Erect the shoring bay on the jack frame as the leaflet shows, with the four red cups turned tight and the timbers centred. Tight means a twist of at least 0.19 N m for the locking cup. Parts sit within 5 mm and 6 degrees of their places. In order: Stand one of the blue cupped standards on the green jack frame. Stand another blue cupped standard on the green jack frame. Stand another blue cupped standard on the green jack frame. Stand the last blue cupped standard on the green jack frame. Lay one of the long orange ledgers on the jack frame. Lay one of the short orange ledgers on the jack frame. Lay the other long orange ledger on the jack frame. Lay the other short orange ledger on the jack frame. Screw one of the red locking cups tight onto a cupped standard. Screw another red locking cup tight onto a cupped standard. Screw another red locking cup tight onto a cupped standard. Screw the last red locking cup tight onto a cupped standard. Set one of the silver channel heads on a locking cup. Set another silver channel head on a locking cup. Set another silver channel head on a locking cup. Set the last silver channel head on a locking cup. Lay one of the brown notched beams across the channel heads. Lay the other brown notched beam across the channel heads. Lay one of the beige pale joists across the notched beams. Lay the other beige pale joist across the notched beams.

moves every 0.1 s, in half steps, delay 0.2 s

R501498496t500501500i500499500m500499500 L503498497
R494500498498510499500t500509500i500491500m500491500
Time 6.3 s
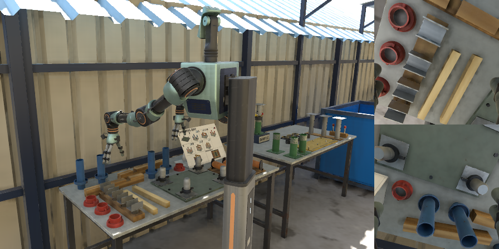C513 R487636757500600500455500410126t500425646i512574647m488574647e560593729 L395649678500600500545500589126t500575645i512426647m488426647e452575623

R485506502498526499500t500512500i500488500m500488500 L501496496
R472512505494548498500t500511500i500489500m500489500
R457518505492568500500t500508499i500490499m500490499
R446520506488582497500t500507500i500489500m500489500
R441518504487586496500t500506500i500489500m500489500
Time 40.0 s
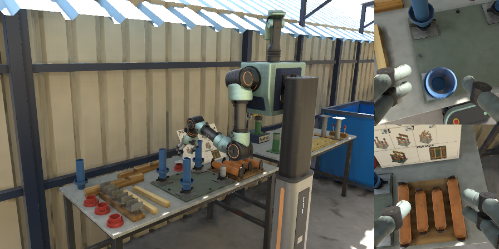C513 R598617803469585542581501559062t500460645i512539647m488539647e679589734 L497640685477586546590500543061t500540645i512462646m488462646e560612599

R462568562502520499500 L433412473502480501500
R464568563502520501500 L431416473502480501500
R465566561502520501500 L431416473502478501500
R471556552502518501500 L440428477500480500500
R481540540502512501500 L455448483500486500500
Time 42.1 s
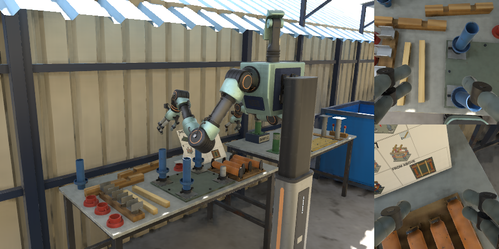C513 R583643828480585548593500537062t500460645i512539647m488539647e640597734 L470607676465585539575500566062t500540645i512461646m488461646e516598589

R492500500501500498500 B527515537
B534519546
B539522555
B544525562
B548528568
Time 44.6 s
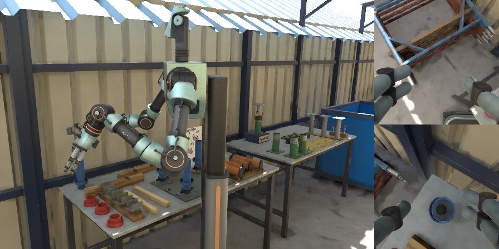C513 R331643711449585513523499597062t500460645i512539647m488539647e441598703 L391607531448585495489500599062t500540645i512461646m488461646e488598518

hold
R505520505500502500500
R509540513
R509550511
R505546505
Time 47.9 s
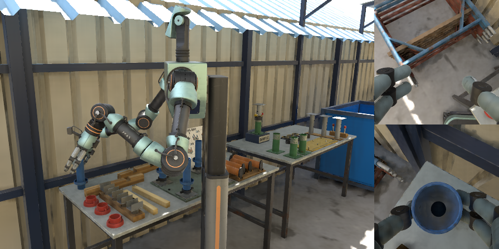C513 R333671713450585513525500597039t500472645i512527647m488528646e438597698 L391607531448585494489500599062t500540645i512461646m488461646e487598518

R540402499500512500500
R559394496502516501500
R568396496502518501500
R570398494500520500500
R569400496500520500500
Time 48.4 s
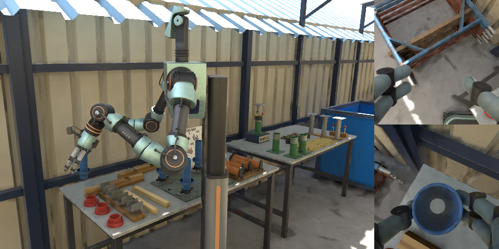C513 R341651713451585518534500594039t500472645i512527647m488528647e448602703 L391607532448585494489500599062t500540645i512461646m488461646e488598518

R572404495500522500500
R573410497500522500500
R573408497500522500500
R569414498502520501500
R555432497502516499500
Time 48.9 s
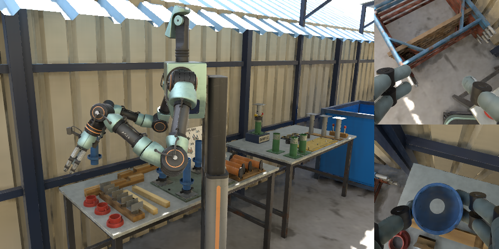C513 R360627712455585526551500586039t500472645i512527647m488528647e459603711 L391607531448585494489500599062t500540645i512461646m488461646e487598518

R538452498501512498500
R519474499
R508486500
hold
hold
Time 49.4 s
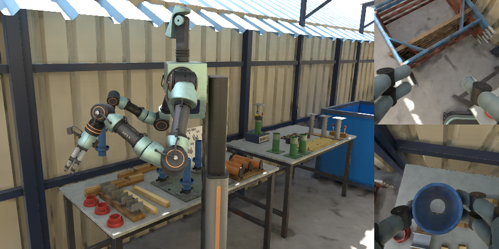C513 R370615712459586531560500580039t500472645i512527647m488528647e461602715 L391607531448585494489500599062t500540645i512461646m488461646e487598518

hold
hold
hold
R504492499
hold
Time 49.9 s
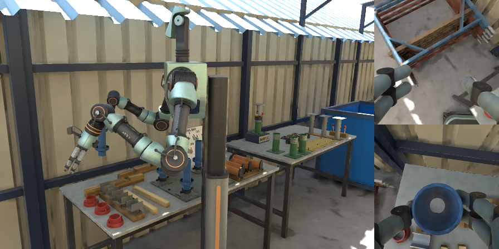C513 R370615712459586531560499580039t500472645i512527647m488528647e461602715 L391607531448585494489500599062t500540645i512461646m488461646e487598518

hold
B498500498
B491499492
R507492498 B481499482
B470498472
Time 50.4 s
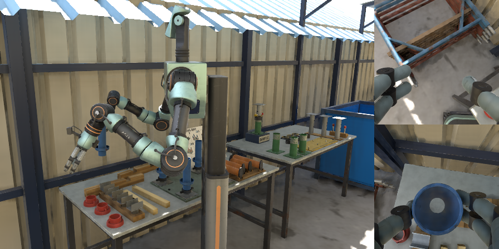C513 R371615713459586531560499580039t500472645i512527647m488528647e462602715 L390607532448585495489500599062t500540645i512461646m488461646e487598518

B460498463
B453498456
B445499448
B441498444
B436498440
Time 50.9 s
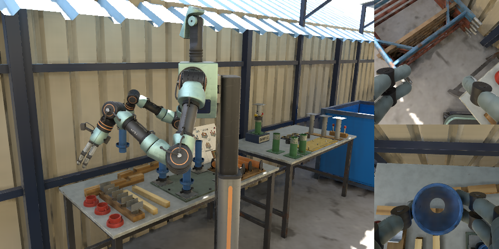C513 R403615732463586537570499571039t500472645i512527647m488528647e490602722 L400607551448585501503500600062t500540645i512461646m488461646e493597523

B432499436
B432499436
B432499435
B433499436
B435499439
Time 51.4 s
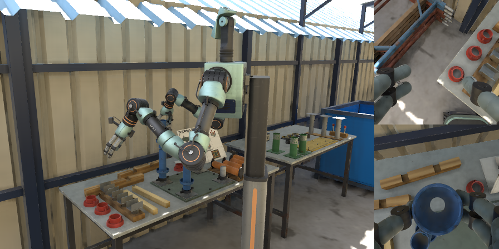C513 R466615756473586544585500553039t500472645i512527647m488528647e546602726 L421607580449585513525500597062t500540645i512461646m488461646e505598532

B441498445
B447498449
B456499457
B463499465
B473499474
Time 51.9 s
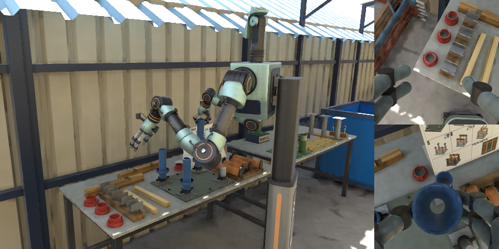C513 R527615764482586549594500534039t500472645i512527647m488528647e600602717 L446606601453585524545500589062t500540645i512461646m488461646e517598537

B482499483
B492499492
hold
hold
hold
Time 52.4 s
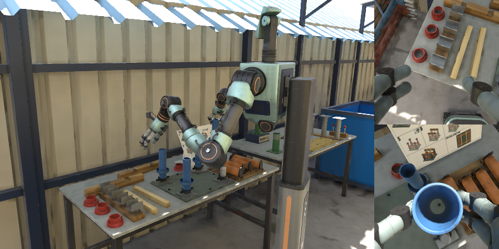C513 R547615763486586550596500528039t500472645i512527647m488528647e621602711 L454606607455585527551500586062t500540645i512461646m488461646e523598539

hold
hold
hold
hold
hold
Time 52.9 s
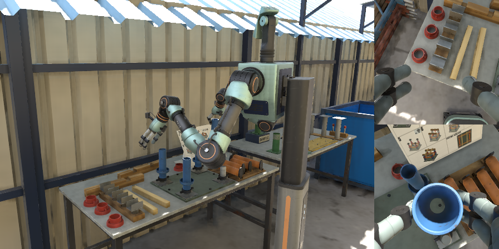C513 R546615764486586550596500528039t500472645i512527647m488528647e621602711 L454607607455585527551500586062t500540645i512461646m488461646e523598538

hold
R509500482500502500500
R520510466500506500500
R529522446498510499500
R533530432496512499500
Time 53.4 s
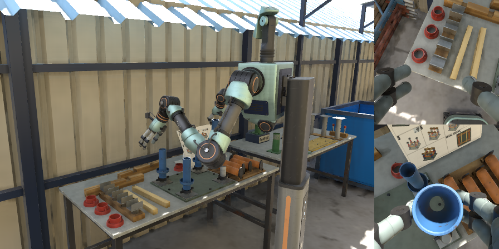C513 R547616762487586550596499527039t500472645i512527647m488528647e621603710 L453607608455585527551500586062t500540645i512461646m488461646e523598538

R538540423497512497500
R538550423497512497500
R533556434498512499500
R526556449498510499500
R517550467498506499500
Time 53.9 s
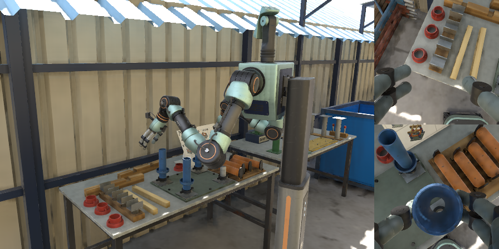C513 R556629744493587548599499516039t500472645i512527647m488528647e626610690 L454607607455585527551500586062t500540645i512461646m488461646e523598538

R508536486
R504518495
hold
hold
R501492496
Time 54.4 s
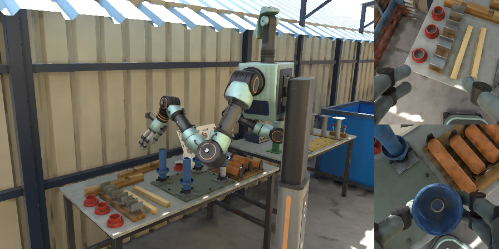C513 R559640739496588548599498512039t500472645i512527647m488528647e630611676 L454607607455585527551500586062t500540645i512461646m488461646e523598539

R501494496
R502500492
R505504491
R504508493
R503508497
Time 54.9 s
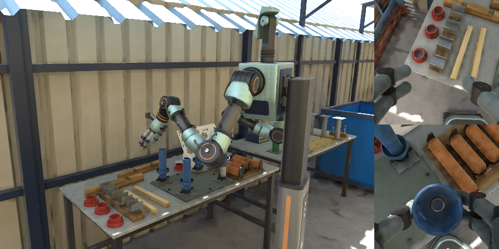C513 R559641738495588547599499512039t500472645i512527647m488528647e630611675 L454607607455585527551500586062t500540645i512461646m488461646e523598539

R503510497
R503510497
R503504497
hold
Ri500476491m500475491
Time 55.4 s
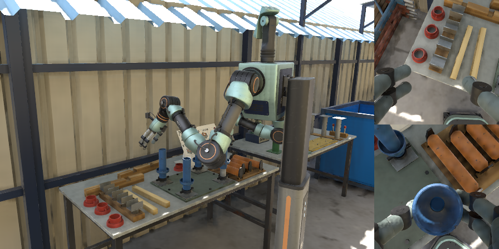C513 R559645738496588547599498512039t500472645i512527647m488528647e631611673 L454607607455585527551500586062t500540645i512461646m488461646e523598539

hold
R502496499
R502514501
R502534501498500499500
R502544501
R501546502498500499500t500523492i500482494m500481494
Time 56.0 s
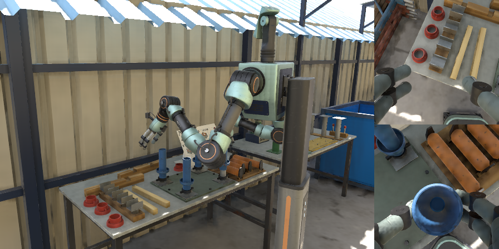C513 R559648738496588547599498512039t500472645i512527646m488528647e631611673 L454607607455585527551500586062t500540645i512461646m488461646e523598539

R500536500498500499500t500508498i500494499m500493499
R500520500t500499500i500501500m500501500
R501504498t500498500i500502500m500502500
R503502497t500497500i500503500m500503500
R502502499498500499500t500496500i500503500m500503500
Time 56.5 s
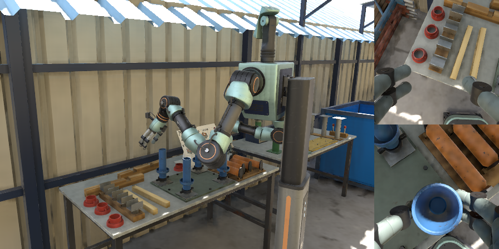C513 R559658739496589546599498512042t500470645i512529647m488530647e631611674 L454607607455585527551500586062t500540645i512461646m488461646e523598539

Rt500497500i500503500m500503500
hold
hold
hold
hold
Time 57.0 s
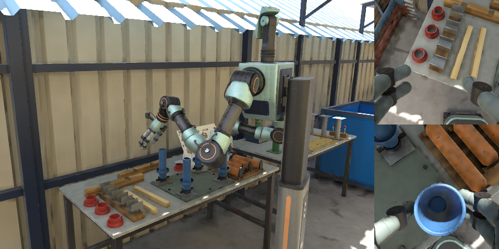C513 R559659739496589545599498512050t500466645i512533647m488534647e631611674 L454607607455585527551500586062t500540645i512461646m488461646e523598539

R504500499
Rt500499500
R502500501m500500499
hold
hold
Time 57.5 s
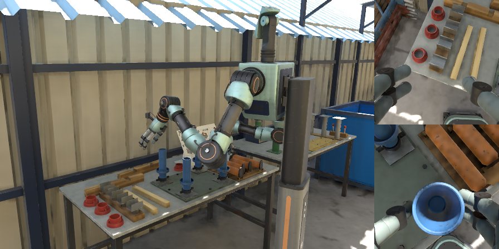C513 R559659739496589545599498512051t500466645i512533647m488534647e631611674 L454607607455585527551500586062t500540645i512461646m488461646e523598539

R502472501t500495500i500505500m500504500
R502446501
R502434507500498500500
R503438518498494499500m500502500
R506466539496486501500
R510502563496478501500
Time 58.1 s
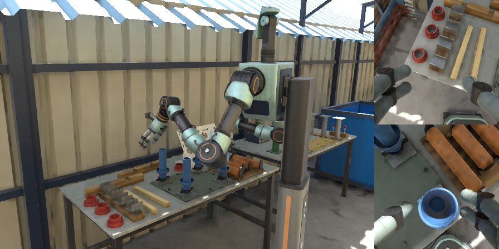C513 R559650739496589545599498513058t500462645i512537647m488537647e631611677 L454607607455585527551500586062t500540645i512461646m488461646e523598539

R520540584494466500500
R530570595490458499500
R535588593490456499500
R535596584492458498500
R531602575494462498500
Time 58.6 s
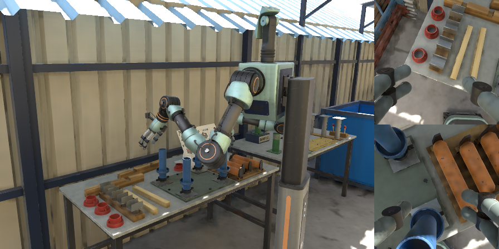C513 R562654757486591538593499537060t500461645i512538647m488538646e643602703 L454607607455585527551500586062t500540645i512461646m488461646e523598539

R527602561494466498500t500504500i500496500m500496500
R518588540496476499500t500506500i500495500m500495500
R508564517500488500500t500503500i500497500m500497500
R503536503t500507499i500494499m500494499
Rt500500501i500499500m500499500
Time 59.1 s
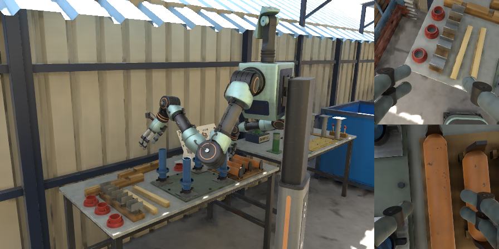C513 R569680776478594526576500565055t500463645i512536647m488535647e639599711 L454607607455585527551500586062t500540645i512461646m488461646e523598539

Rt500499500m500501500
Ri500502500
Rm500501500
hold
hold
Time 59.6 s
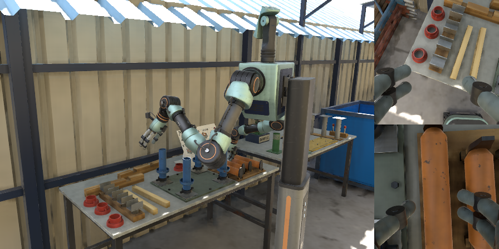C513 R570685776477594526575500566052t500465645i512533647m488534646e637600710 L454607607455585527551500586062t500540645i512461646m488461646e523598539

R500498500
hold
R501498498
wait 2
R501514498
R501534498
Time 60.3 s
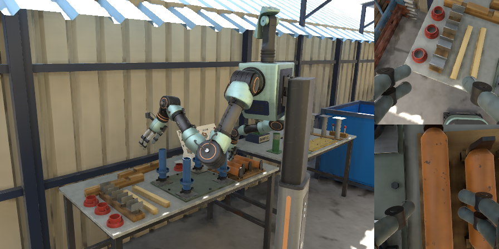C513 R569685776477594526575500566052t500465645i512534646m488534646e636600710 L454607607455585527551500586062t500540645i512461646m488461646e523598539

R501552498
R501560498t500504500i500496500m500496500
R501554498500500500500t500505500i500495500m500495500
R502538499
R502520499t500505500i500495500m500501500
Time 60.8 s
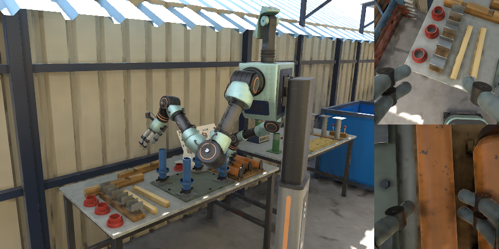C513 R569697776477594526575500566050t500466645i512533646m488533646e629602709 L454607607455585527551500586062t500540645i512461646m488461646e523598539

Rm500497499
Rt500515496i500487497m500489497
Rt500525491i500479494m500479495
R501498498t500528489i500476492m500478494
Rt500529489i500474492m500478494
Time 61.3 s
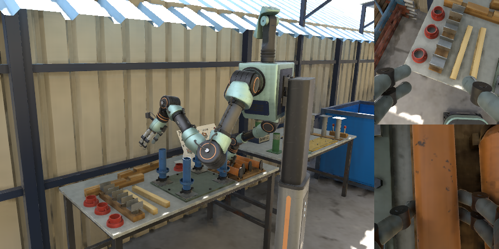C513 R569701776477594526575500566041t500471645i512530647m488529646e625603709 L454607607455585527551500586062t500540645i512461646m488461646e523598539

Rt500529489
Rm500478494
hold
R502494499
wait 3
R501476498
R501456498
R498422501
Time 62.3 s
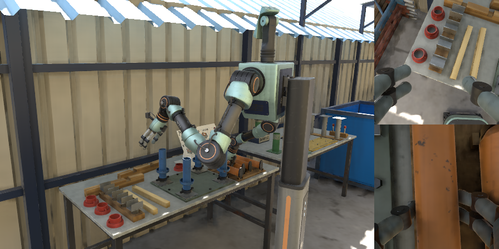C513 R569701776478594525575500566040t500472645i512529646m488528646e625603709 L454607607455585527551500586062t500540645i512461646m488461646e523598538

R497394497501498502500
R497366482501486502500
R491358464500472500500
R486360453500460500500
R481362443499454502500
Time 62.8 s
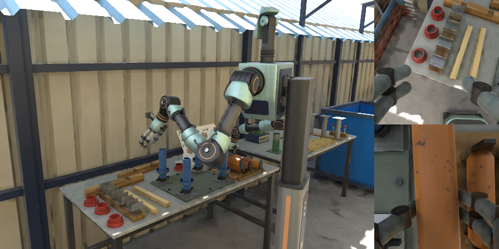C513 R569679774476594524571500571040t500472645i512529647m488528647e640599711 L454607608455585527551500586062t500540645i512461646m488461646e523598538

R477368433499450502500
R475380425498448499500
R471398409498444499500
R465424393500444500500
R459456379499442502500
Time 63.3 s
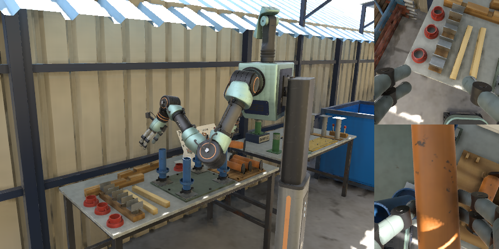C513 R564647757468594511534500594040t500472645i512529647m488528647e656581723 L454607608455585527551500586062t500540645i512461646m488461646e523598538

R454480375499442502500
R453504383500446500500
R453520394500450500500
R451542399498448499500
R449558407499446502500
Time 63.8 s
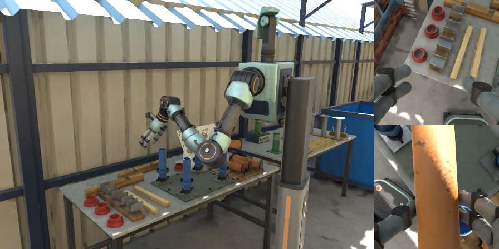C513 R552643727467594494484500599040t500472645i512529647m488528647e649595710 L454607607455585527551500586062t500540645i512461646m488461646e523598538

R451566422499450502500
R451570437499452502500
R460558464499462502500
R475540487500474500500
R488518499502486501500
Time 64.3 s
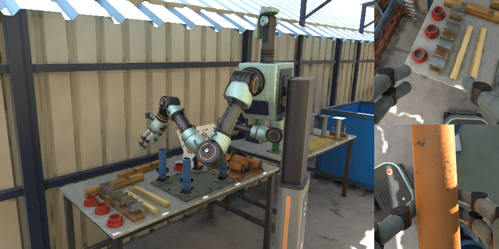C513 R539662706473594479441501581040t500472645i512529647m488528647e626612680 L454607607455585527551500586062t500540645i512461646m488461646e523598539

hold
R504490499499500502500
hold
hold
R501498504502500499500
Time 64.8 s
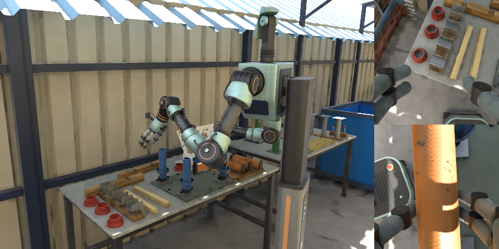C513 R536668705475594477434501575040t500472645i512529647m488528647e619612678 L454607607455585527551500586062t500540645i512461646m488461646e523598538

R497508510
R489514518
R482516526502502501500
R480512528
R483508524
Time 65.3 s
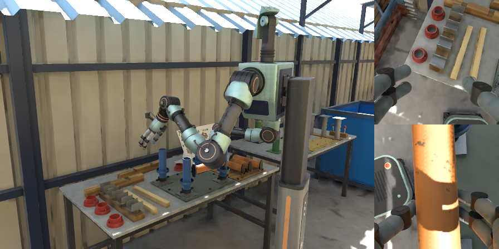C513 R534672708476594478434501575040t500472645i512529647m488528647e617612679 L454607607455585527551500586062t500540645i512461646m488461646e523598538

R487510517500500500500
R493514510
R499516504
R502514501
R502504499
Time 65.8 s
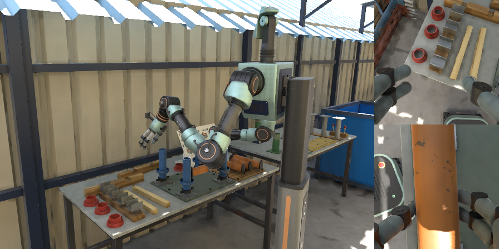C513 R530678713476595478435501576040t500472645i512529647m488528647e611611684 L454607607455585527551500586062t500540645i512461646m488461646e523598538

hold
hold
hold
R502500499t500515495i500487497m500488497
Rt500501500i500500501m500500501
R502498499t500499500i500502500m500502500
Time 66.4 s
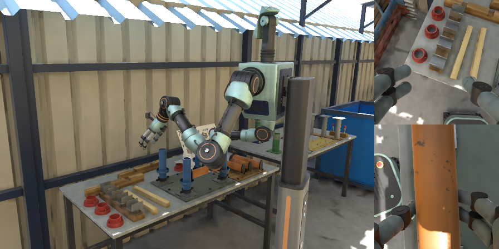C513 R529680713475595478435500576039t500472645i512529647m488528647e611611684 L454607607455585527551500586062t500540645i512461646m488461646e523598538

R502498499t500498500i500503500m500503500
R502498499t500497499i500504499m500504499
R502494499t500492500i500507500m500508500
R502472499t500491500i500506500
R506448502t500493501
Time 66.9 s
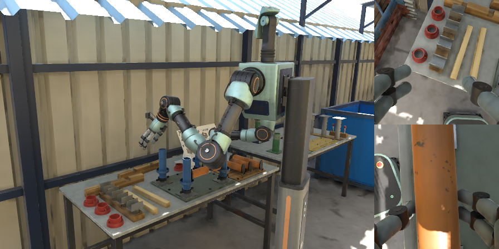C513 R529680713475594478435500576046t500468645i512532647m488531647e611611684 L454607607455585527551500586062t500540645i512461646m488461646e523598539

R515428514500508500500t500497501
R527416530501518498500
R547414555500534494500t500501500
R562420575500548492500t500504500i500496500m500496500
R571430588500556494500t500504499i500497499m500497499
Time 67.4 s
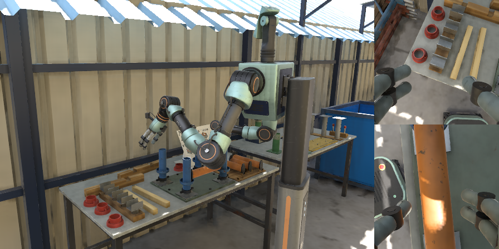C513 R532666716474595481440500580060t500460646i512538647m488538647e615611687 L454607607455585527551500586062t500540645i512461646m488461646e523598538

R578436594498560493500t500512497i500490498m500490498
R578440592496560493500t500504499i500497499m500497499
R573446582496556493500t500500501i500500501m500500501
R560458567498546493500t500496501i500503501m500503501
R544470545499534496500t500497501
